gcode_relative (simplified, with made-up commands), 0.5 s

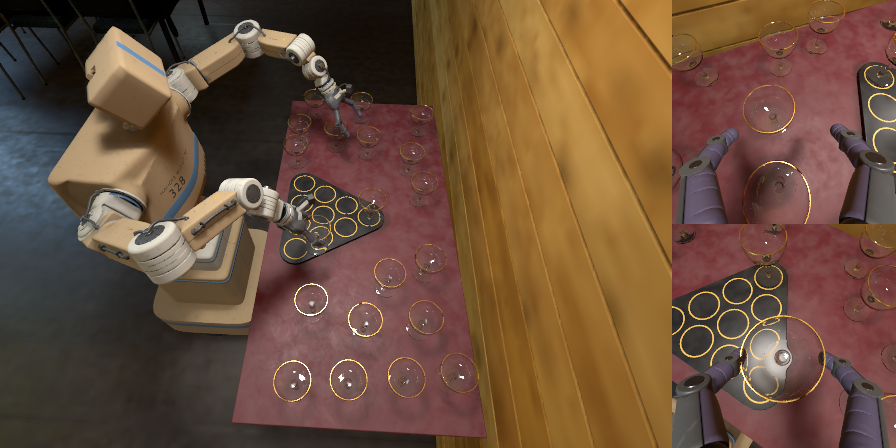R 527 -153 159, 45 26 -85, 50 -87 0, 82, tips 0 -51 146, 0 48 147. L 629 320 159, 59 -22 -78, -35 -94 0, 108, tips 0 63 146, 0 -62 147. Base. Camera 617 -687 1009, -3 55 -84, 100 5 0

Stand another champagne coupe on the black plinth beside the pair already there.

T1 G91 G1 X66.5 Y76.7 Z-13.3 A0.0 B0.0 C0.0 S67.3
T2 G91 G1 X50.8 Y4.7 Z-26.9 A-1.0 B-2.4 C0.5 S107.3
